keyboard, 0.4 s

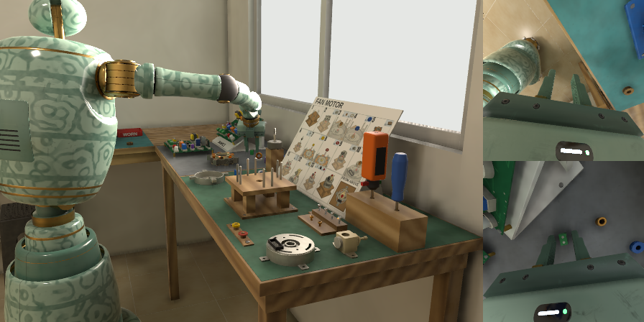R 41 365 1684, 4 95 32, 99 1 -15, 32. L -691 294 1734, 0 100 0, 51 0 86, 32. Base. Camera 389, 0 24 97, 100 1 0

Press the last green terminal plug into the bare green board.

R> a1 f1
